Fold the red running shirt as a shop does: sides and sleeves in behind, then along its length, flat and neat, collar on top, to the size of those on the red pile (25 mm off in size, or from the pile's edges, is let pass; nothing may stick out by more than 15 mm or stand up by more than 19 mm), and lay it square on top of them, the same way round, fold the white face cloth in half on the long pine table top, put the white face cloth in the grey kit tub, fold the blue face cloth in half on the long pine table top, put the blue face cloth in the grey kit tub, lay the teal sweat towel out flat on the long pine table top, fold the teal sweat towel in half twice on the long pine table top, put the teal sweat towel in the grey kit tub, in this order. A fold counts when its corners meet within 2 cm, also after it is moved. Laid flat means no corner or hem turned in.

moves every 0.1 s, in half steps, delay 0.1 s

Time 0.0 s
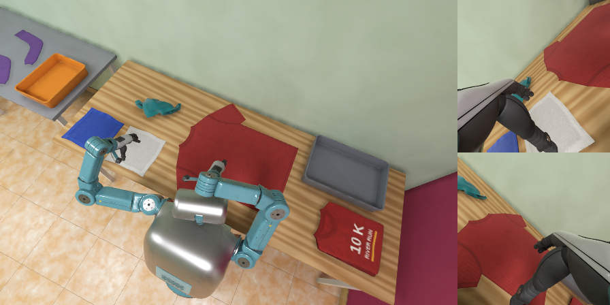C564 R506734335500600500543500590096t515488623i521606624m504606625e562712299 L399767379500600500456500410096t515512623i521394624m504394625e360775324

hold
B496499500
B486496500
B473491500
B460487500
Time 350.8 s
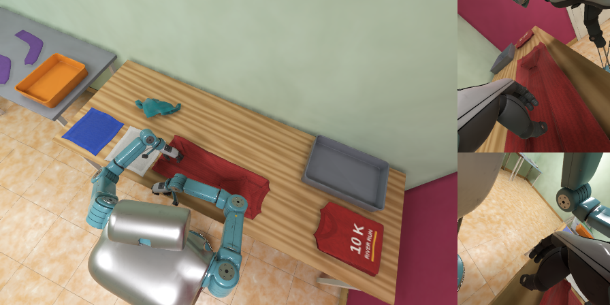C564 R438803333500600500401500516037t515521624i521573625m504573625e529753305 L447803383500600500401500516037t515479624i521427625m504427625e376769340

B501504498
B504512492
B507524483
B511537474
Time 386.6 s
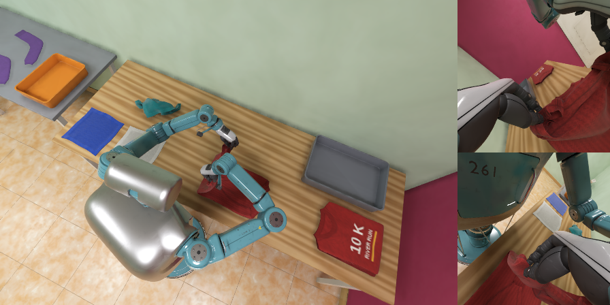C564 R502763341523597488413526542002t515535625i521552626m503552625e562725289 L525760385523597489413526542000t515463625i522449626m504448626e433755397

R475500513 L474500511 B504487500
R472500512e487490524 L473500514 B504486500
R472500515 L472500515 B504486500
R471500513 L471500513 B504485500
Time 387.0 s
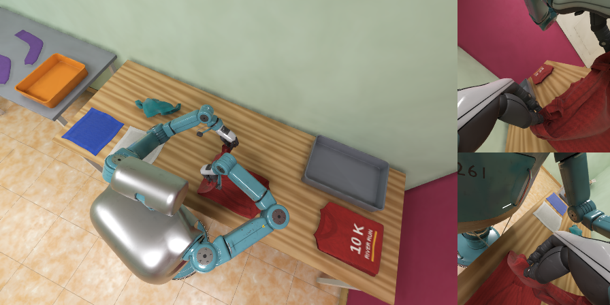C564 R502763341523597488413526542002t515535625i521552626m503552625e565724291 L525760385523597489413526542000t515463625i522449626m504448626e433756396

R469500514 L471500513 B504485500
R472500515 L470500516 B504484500
R470500516 L470500516 B505484500
R469500514 L470500516 B505484500
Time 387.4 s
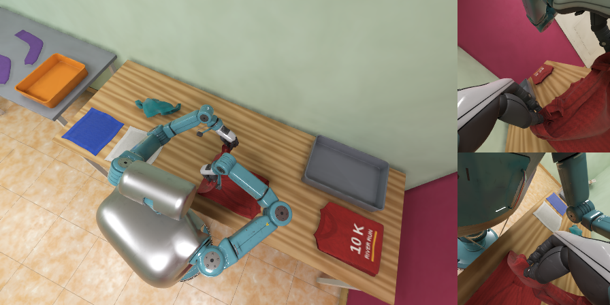C564 R502763341523597488413526542002t515535625i521552626m503552625e567723294 L525760385524597489413526542000t515463625i522449626m504448626e434757394

R467500515 L470500516 B505484500
R467500515 L467500515 B504483500
R467498515 L467500515 B504483500
R469498514 L467500515 B505484500
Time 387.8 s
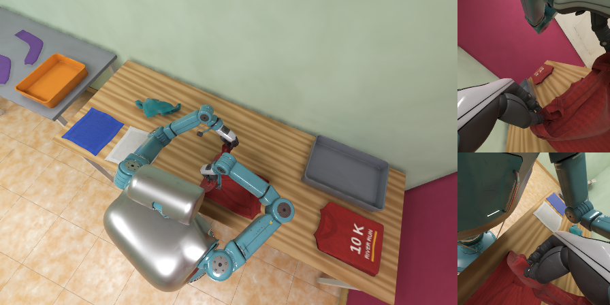C564 R502763341523597488413526542002t515535625i521552626m503552625e569723297 L525760385524597489413526542000t515463625i522449626m504448626e435757392

R470500516 L468500517 B505484500
R468502517 L468500517 B504484500
R469500514 L469500514 B504484500
R469498514 L470498511 B505484500
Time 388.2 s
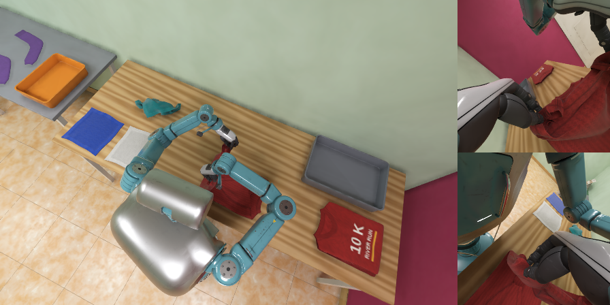C564 R502763341523597488413526542002t515535625i521552626m503552625e571722299 L525760385523597489413526542000t515463625i522449626m504448626e435757389

R470500516 L472500515 B505484500
R472502515 L473500517 B504485500
R472500512 L471500513 B504486500
R472498512 L472500512 B504486500
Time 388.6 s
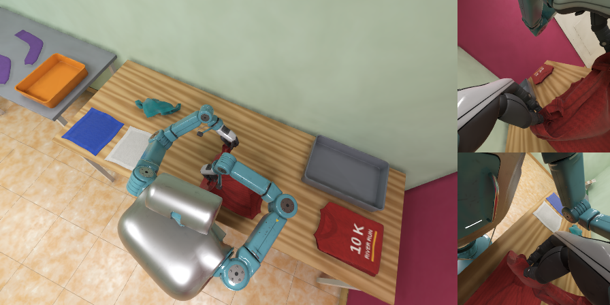C564 R503763341523597488413526542002t515535625i521552626m503552625e572722300 L525760385523597489413526542000t515463625i522449626m504448626e437757387

R475500513 L475500513 B504487500
R477502512 L477500512 B503487500
R477500512 L475500513 B503488500
R476498510 L477500512 B503489500
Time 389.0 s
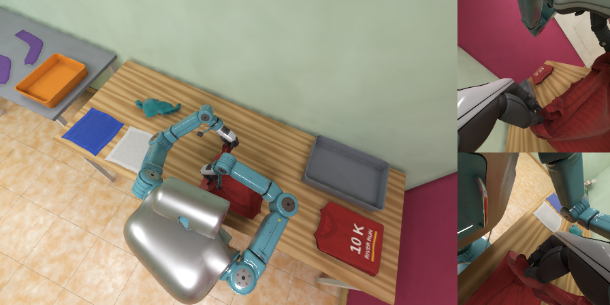C564 R503763341523597488413526542002t515535625i521552626m503552625e573722301 L525760385523597489413526542000t515463625i522449626m504448626e437757384

R478500511 L480500510 B503490500
R480500510 L482500509 B503490500
R484500508 L484500508 B503491500
R485500507e488490507 L484500508 B502492500
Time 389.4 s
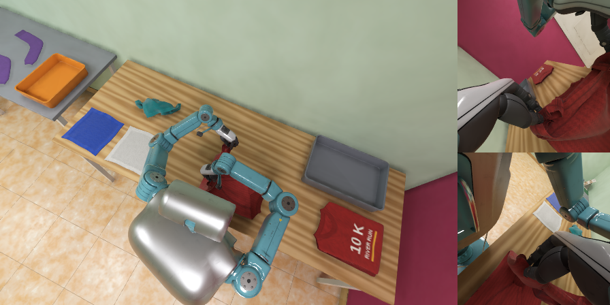C564 R502763341523597488413526542002t515535625i521552626m503552625e573721302 L525760385523597489413526542000t515463625i522449626m504448626e438757382

R486500508 L485500509 B502493500
R487498506 L487500506 B502494500
R490500503 L490500503 B501495500
R493500504 L493500504 B501495500
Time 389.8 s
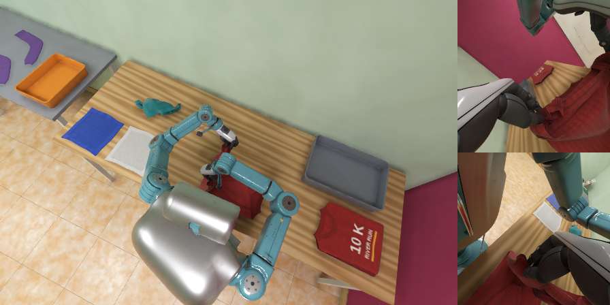C564 R502763341523597488413526542002t515535625i521552626m503552625e574720302 L525760385523597489413526542000t515463625i522449626m504448626e438757381

R493500504 L493500504 B501496500
R497500502
L497500502 B500499500
R497500499
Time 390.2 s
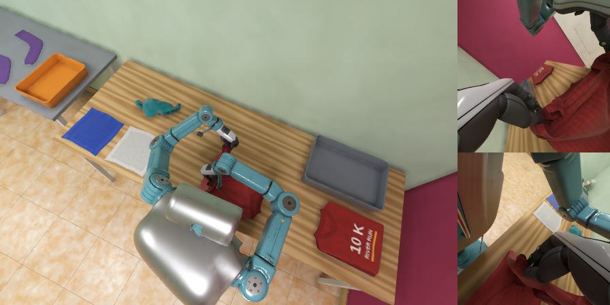C564 R503763341523597489413526542002t515535625i521552626m503552625e574720302 L525760385523597489413526542000t515463625i522449626m504448626e439756380

hold
R500500500
hold
hold
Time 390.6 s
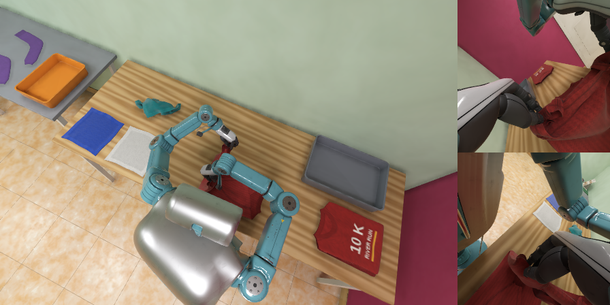C564 R502763341523597489413526542002t515535625i521552626m503552625e574720302 L525760385523597489413526542000t515463625i522449626m504448626e439756380

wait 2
R503502498 L503502498
R510504497e510488494 L511504495
R518506491e521478488 L520506490
R526508489501500502500e529474482 L529510487501500502500
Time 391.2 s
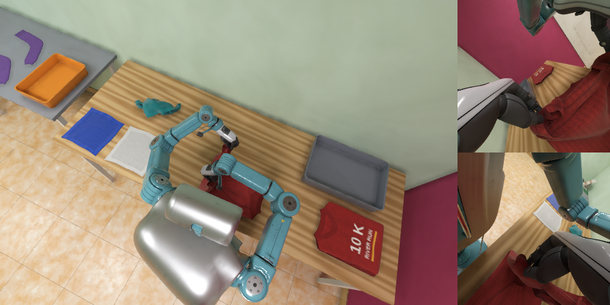C564 R503763341523597489413526542002t515535625i521552626m503552625e575719301 L525760385523597489413526542000t515463625i522449626m504448626e439757379

R531514486 L536514483
R536518485 L541516482
R536520483 L540518481
R535520484501500502500 L538522482501500502500
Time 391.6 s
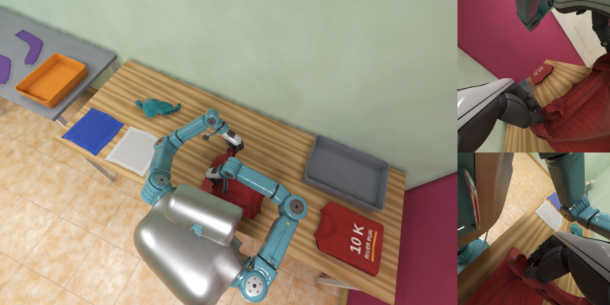C564 R509766338522597489413525542002t515535625i521552626m503552625e581717297 L533763382522597489413525542000t515463625i522449626m504448626e445758379

R535522484 L536524483
R535524484501500502500 L536524483501500502500
R533526485501500502500 L535528484502500503500
R532528483502500503500 L534530482
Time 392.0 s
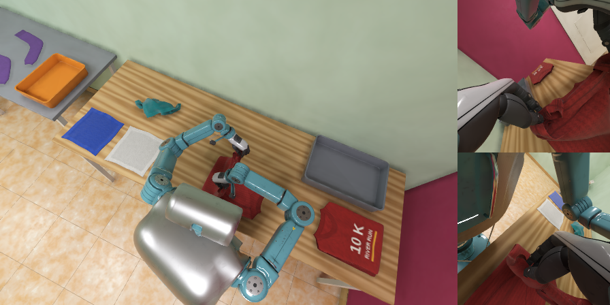C564 R517771334521597490413523543002t515535625i521552626m503552625e588721292 L540768378521597490413524543000t515463625i522449626m504448626e451760378

R528528485 L530528484501500502500
R523524488 L525526487501500502500
R516518492500500500500 L516518492
R510512494 L510512497
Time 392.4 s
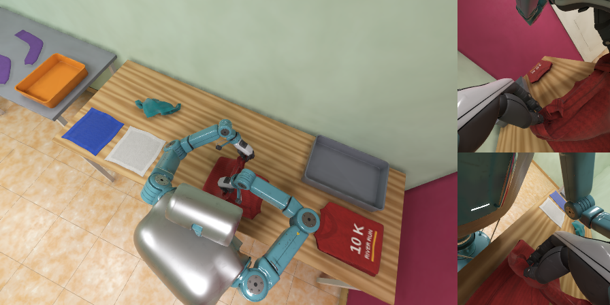C564 R523776331519598491412521543002t515535625i521552626m503552625e594725287 L547774375519598490412521543000t515463625i522449626m504448626e456762376

hold
hold
hold
hold
hold
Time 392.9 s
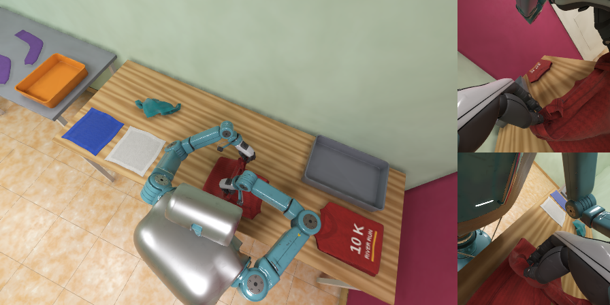C564 R524778331519598491412521543002t515535625i521552626m503552625e595726285 L548775374519598491412521543000t515463625i522449626m504448626e457763376

R501500502501500502500
hold
R500500500
hold
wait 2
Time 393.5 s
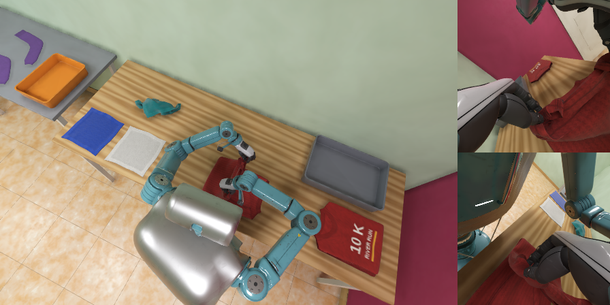C564 R524778331518598491412520543002t515535625i521552626m503552625e595726285 L548775374519598491412521543000t515463625i522449626m504448626e457763376

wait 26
R503502498 L503504498501500502500
R507506496 L509508495
R514514492501500502500 L514514492501500502500
R520522490e518508480 L519522489501500502500
R527530486500500504500 L527532486502500503500
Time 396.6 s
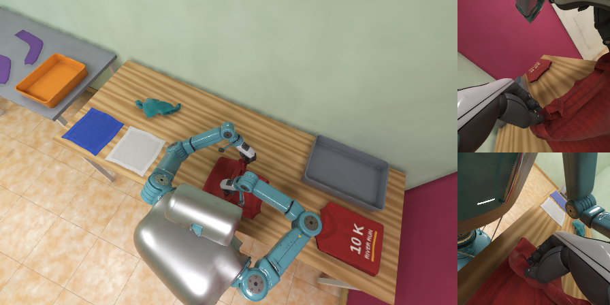C564 R525779330518598492412520543002t515535625i521552626m503552625e596727283 L550777373518598491412520543000t515463625i522449626m504448626e458763375

R529536482500500504500 L534540482502500503500
R532540483502500503500 L534542482503500505500
R530542484503500505500 L532544480503500505500
R528542485 L530542484502500503500
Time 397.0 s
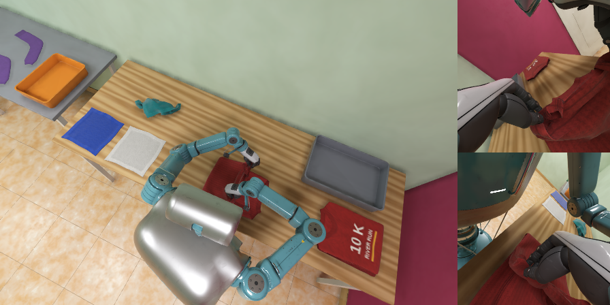C564 R531786327515599493411517543002t515535625i521552626m503552625e601731277 L556785370515599493412517543000t515463625i522449626m504448626e463766373

R527540486502500503500 L527542486502500503500
R525540487503500505500 L525544487503500505500
R522542487 L525544487
R523542488502500503500 L523544488502500503500
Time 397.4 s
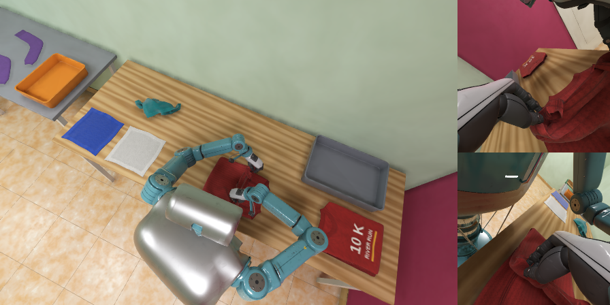C564 R537795324512599494411513543002t515535625i521552626m503552625e605737269 L561794367512599494411513544000t515463625i522449626m504448626e468767370

R523542491503500505500 L522544489503500505500
R520542490 L520546490503500505500
R517540490502500503500 L520544490502500503500
R515534493502500503500 L515538493502500503500
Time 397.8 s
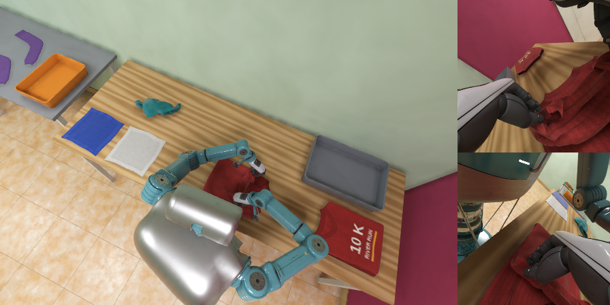C564 R541804322509600496411510544002t515535625i521552626m503552625e606742263 L566803365509600496411510544000t515463625i522449626m504448626e473769367

R510528497502500503500e502508487 L510530494
R506520499 L507520496501500502500
R503512498 L503514498
hold
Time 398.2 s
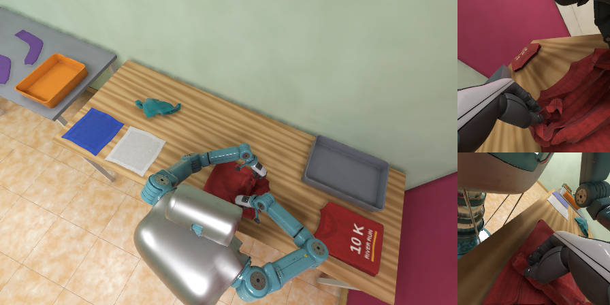C564 R543810321507600497410507544002t515535625i521552626m503552625e606745260 L568810363507600497411508544000t515463625i522449626m504448626e476770364

L500502500
hold
hold
R500500500501500502500
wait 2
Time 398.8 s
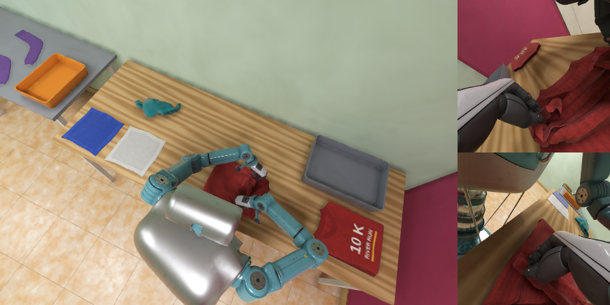C564 R544811321506600497410507544002t515535625i521552626m503552625e606745259 L569811363506600497411507544000t515463625i522449626m504448626e476770364

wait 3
R500502500 L502502499
R500506500 L502506499
R502510499 L503508498
R502510499 L503510498
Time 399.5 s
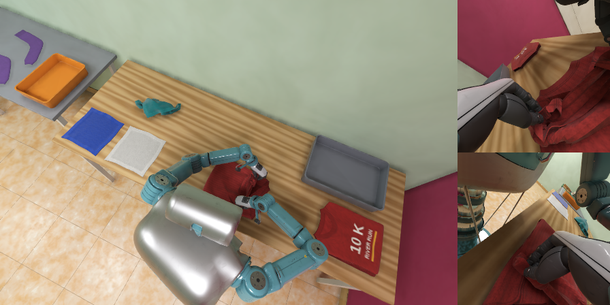C564 R544811321506600497410507544002t515535625i521552626m503552625e606745259 L569811363506600497411507544000t515463625i522449626m504448626e476770364

R502508499 L503508498
R502506499 L502508499
L502504499
R501502502
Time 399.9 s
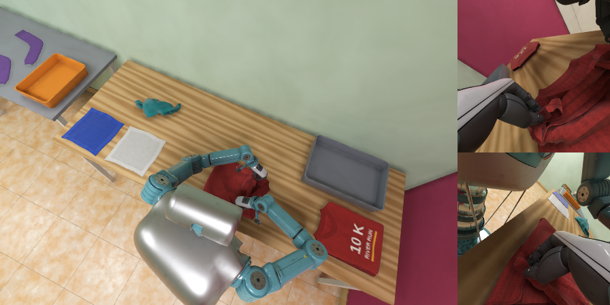C564 R544813320506600497410507544002t515535625i521552626m503552625e606746259 L570813363506600497411507544000t515463625i522449626m504448626e477770363

hold
R500500500 L500500500
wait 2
Rt503523491i499487494m501496497 Lt503475490i498511495m500503497
Rt501497499i501511501m501516501 Lt501503499i499487501m500484501
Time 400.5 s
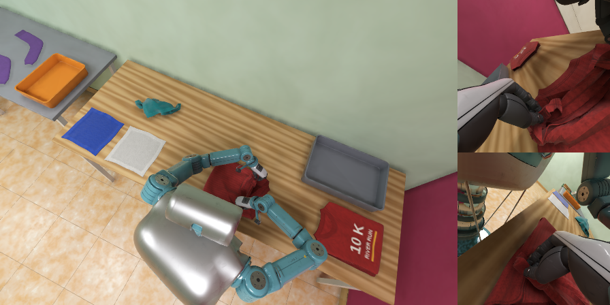C564 R544813320506600497410507544002t515535625i521552626m503552625e606746259 L570813363506600497411507544000t515463625i522449626m504448626e477771363

Rt500473500i501535501m501534500 Lt501528500i499466501m500465501
Rt500465500i500537499 Lt501534500i500462499m500469500
Lt500532499i499473498
Rt500487499i500511498m500511499 Lt499516498m500489498
